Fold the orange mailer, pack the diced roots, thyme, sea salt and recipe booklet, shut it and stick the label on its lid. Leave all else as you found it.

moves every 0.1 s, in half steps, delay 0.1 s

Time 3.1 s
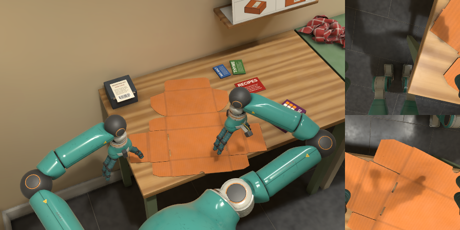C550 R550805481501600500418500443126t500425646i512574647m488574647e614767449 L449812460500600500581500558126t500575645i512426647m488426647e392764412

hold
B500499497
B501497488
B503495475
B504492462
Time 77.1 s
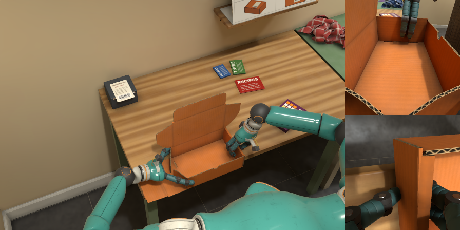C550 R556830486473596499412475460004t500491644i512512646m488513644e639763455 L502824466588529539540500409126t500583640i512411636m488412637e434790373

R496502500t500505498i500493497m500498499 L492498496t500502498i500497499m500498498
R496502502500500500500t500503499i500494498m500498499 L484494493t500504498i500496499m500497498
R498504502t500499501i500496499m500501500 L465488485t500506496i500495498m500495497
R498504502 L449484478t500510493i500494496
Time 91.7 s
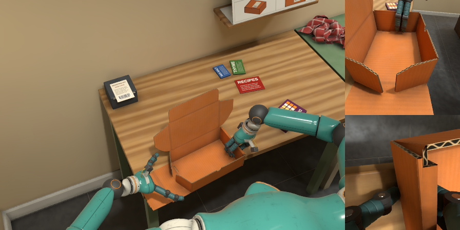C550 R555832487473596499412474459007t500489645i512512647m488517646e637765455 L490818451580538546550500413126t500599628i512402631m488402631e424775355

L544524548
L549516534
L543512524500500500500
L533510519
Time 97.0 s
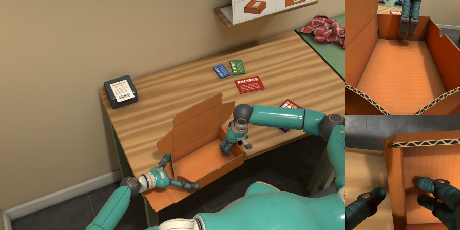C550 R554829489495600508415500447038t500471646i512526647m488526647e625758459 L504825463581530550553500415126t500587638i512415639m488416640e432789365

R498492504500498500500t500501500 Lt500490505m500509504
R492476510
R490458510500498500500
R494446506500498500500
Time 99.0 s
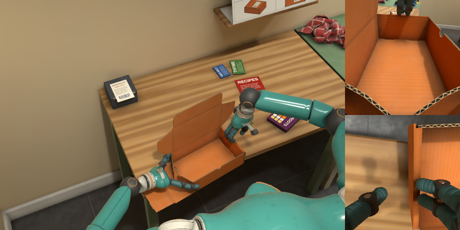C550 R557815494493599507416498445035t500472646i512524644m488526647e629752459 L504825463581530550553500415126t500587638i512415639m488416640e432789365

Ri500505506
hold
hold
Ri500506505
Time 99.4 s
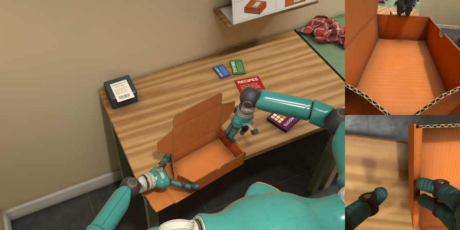C550 R557815494492599507416497445035t500472646i512524646m488526647e629752460 L504825463581530550553500415126t500587638i512415639m488416640e432789365

hold
Ri500507505 Lt500491504m500509504
hold
hold
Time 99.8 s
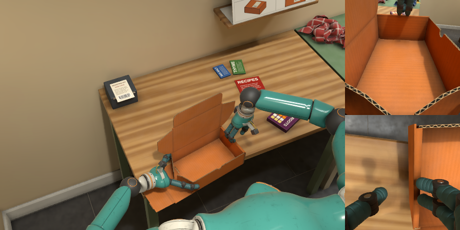C550 R557814495492599507416497445036t500472646i512525646m488526647e629752460 L504825463581530550553500415126t500587638i512415639m488416640e432789365

Ri500508504
hold
hold
R506532502i500508504
R506534504
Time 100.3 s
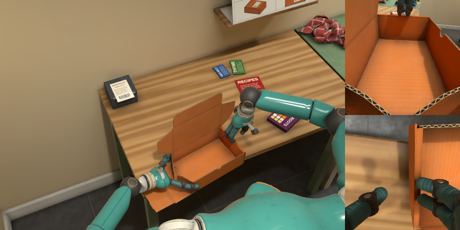C550 R557814495492599507416497445036t500472646i512525647m488526647e629752460 L504825463581530551553500415126t500587637i512415639m488417640e432789365

R508536504i500509504
R508538504
R508540504
hold
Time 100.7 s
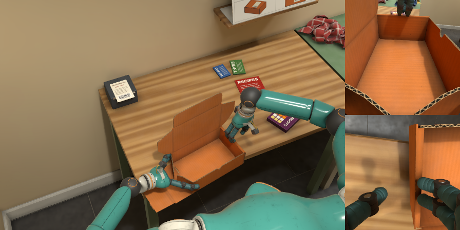C550 R557815495492599507416497445036t500472646i512526647m488526647e629752459 L504825463581530551553500415126t500587637i512415639m488417640e432789365

Ri500507504
hold
hold
R506526500i500507504e498500502
R502512498
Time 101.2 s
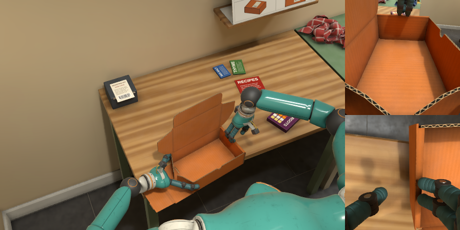C550 R557815495492599506416496445037t500472646i512527646m488526647e629752459 L504825463581530551553500415126t500587637i512415639m488417640e432789365

R498498496
R492486492 L498500500
R481482483i500499500
R475498473i500494498
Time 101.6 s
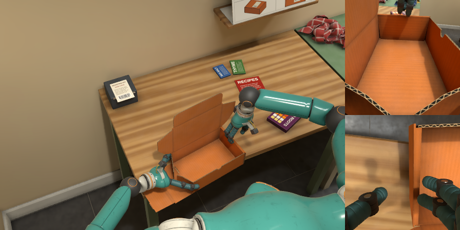C550 R557812494494600508416499446040t500472646i512533650m488526647e629750460 L504825463581531550553500415126t500587637i512415639m488417640e432789365

R483528477i500493497
R493546484
R500538492
hold
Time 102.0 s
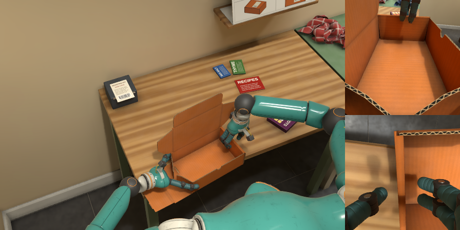C550 R553818490495599508416500446036t500472646i512526647m488526647e626752460 L504825463581530550553500415126t500587637i512415639m488417640e432789365

hold
hold
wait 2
R500506498
R502506498
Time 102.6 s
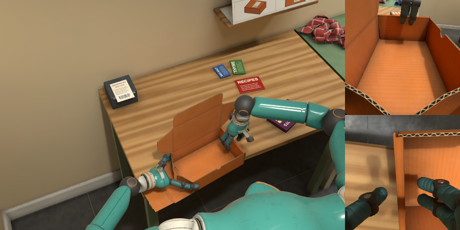C550 R553818490494599508416500446036t500472646i512526647m488526647e626753460 L504825463581530550553500415126t500587637i512415639m488417640e432789365

hold
hold
hold
R500530498t500506500i500494500m500495500
R502556498
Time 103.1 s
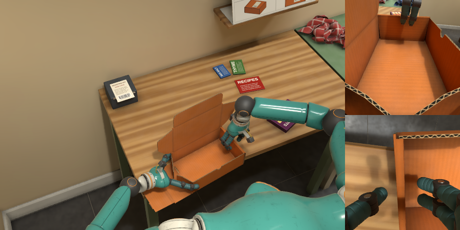C550 R554819489494599508416500446036t500472646i512526647m488526647e627753460 L504825463581530550553500415126t500587637i512415639m488417640e432789365

R502560496t500506500i500494500m500495500
R500542500t500506500i500494500m500495500
R500524500t500506500i500494500m500495500
R500512500t500506500i500494500m500495500
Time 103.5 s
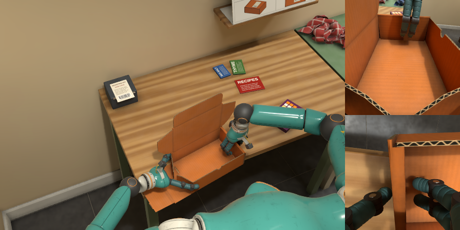C550 R554829489494600508416500446024t500479646i512520647m488521647e626759459 L504825463581530550553500415126t500587637i512415639m488417640e432789365

Rt500506500i500494500m500495500
Rt500506500i500494500m500495500
Rt500506500i500494500m500495500
Rt500500499i500494499m500495500
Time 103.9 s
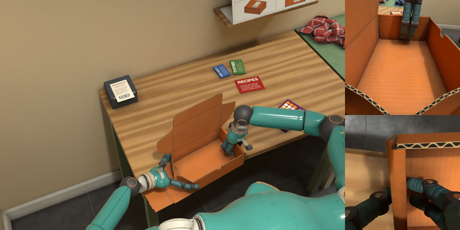C550 R554830489494599508416500446011t500486646i512513647m488515647e626760459 L504825463581530550553500415126t500587637i512415639m488417640e432789365

Ri500498499m500495500
Rm500495500
Rm500495500
Rt500504499i500496499m500497499
Rt500514494i500489495m500491495
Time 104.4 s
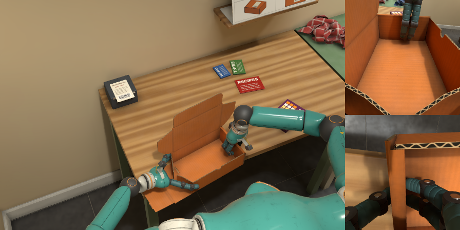C550 R554830489494599508416500446007t500485646i512510647m488509647e626760459 L504825463581530550553500415126t500587637i512415639m488417640e432789365

Rt500522489i500483492m500485492
Rt500524487i500482491m500483491
Rt500523488
R500498500
Rt500522489
R500498500
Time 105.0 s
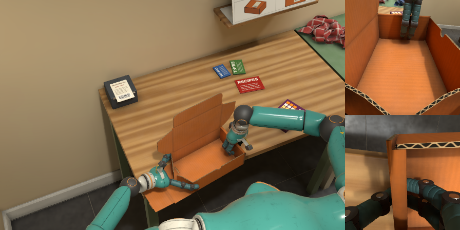C550 R554830489494600508416500446003t500488645i512508646m488508646e626760459 L504825463581530550553500415126t500587637i512415639m488417640e432789365

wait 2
R500502498 Lt500496503i500503502m500505503
R500504496 L498500498t500501500i500500501m500500501
R498506494504502494500 L492498494t500501499i500498499m500498499
R498506496507502488500 L486494491t500502498i500497498m500497498
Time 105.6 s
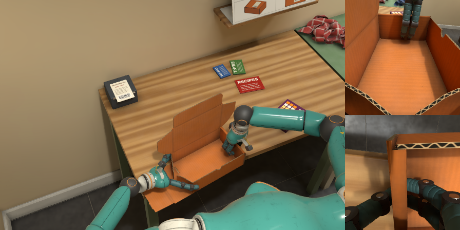C550 R554831489495599509416500446003t500488645i512509646m488508646e626760459 L503825462581530550553500415126t500589636i512414639m488416641e432789365

R498504498509500484500 L471490483t500503497i500496497m500496497
R498504498511500484500 L461486474t500504497i500495496m500494496e485476471
R498504498511500484500 L453482470i500495496m500493495
R498504498509500484500 L453482472t500502498i500496497m500494496
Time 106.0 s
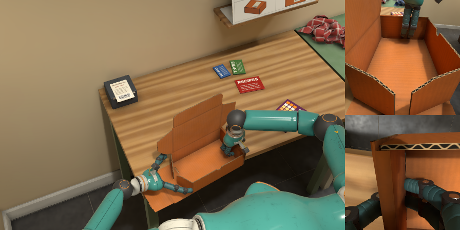C550 R553831488506599516416514447003t500487645i512508646m488507645e621758459 L497822458581531550553500415126t500592634i512410636m488411637e430786360

R500504498506500490500 L471488481t500502499
Lt500502499i500498499
L500500500
hold
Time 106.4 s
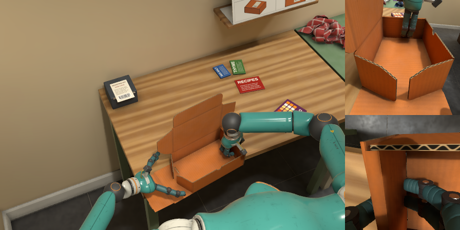C550 R553831488512597519417520447003t500487645i512508645m488507645e617758459 L491820455581530550553500415126t500595632i512406634m488407634e428783355

Lt500496503i500505503m500504502
Rt500524487i500484493m500486494 L498502496498500502500t500488509i500512509m500511508
L494504492496500506500t500488509i500512509m500511508
L492506490496498506500t500488508i500513508m500512508
L494506492496498506500t500488507i500514507m500514507
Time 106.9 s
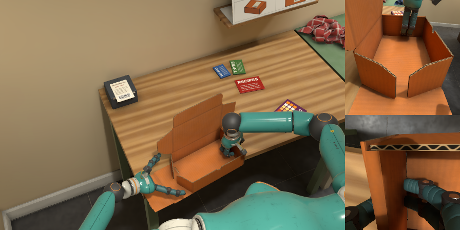C550 R553831488512597519417520447003t500487645i512508645m488507645e617758459 L491821454580533550553500415126t500586639i512414640m488414640e427781355

L494506492496500506500t500489505i500514505m500513505
L492506492496500506500t500491503i500511503m500512503
L492506490494500506500t500493501i500511501m500511501
L494506492494500506500i500512500m500513500
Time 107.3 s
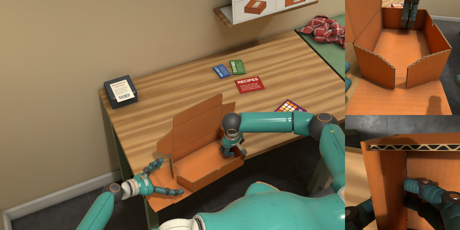C550 R553831488512597519417520447003t500487645i512508645m488507645e617758459 L489822452578538550553500415126t500573645i512430647m488429646e426778354

L498506498496500506500t500496500i500511500m500512500
L502506502496500506500t500491500i500511500m500512500
L506504504t500490500i500505500m500505500
L506502504498500504500t500490500i500505500m500505500
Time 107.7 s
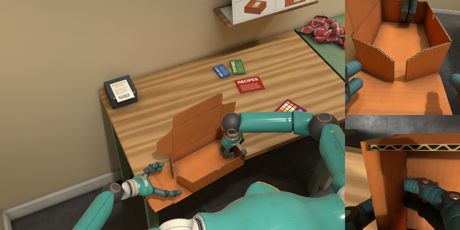C550 R553831488512597519417520447003t500487645i512508645m488507645e617758459 L488824451576543548553500415106t500567646i512443647m488444647e424775355

L506504502496500506500t500491500i500504500m500503500
L506504504496500506500t500497500i500501500m500501500
L510504510t500496500i500506500m500507500
L515504513t500500499i500501500m500501500
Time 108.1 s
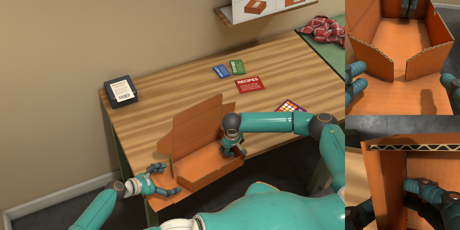C550 R553831488512597519417520447003t500487645i512508645m488507645e617758459 L490824452575547547553500415091t500556646i512448647m488448647e424773358

L519504515t500498500m500501500
L521502515t500491500i500506500m500505500
L529502519t500497500i500499500m500499500
L539502524
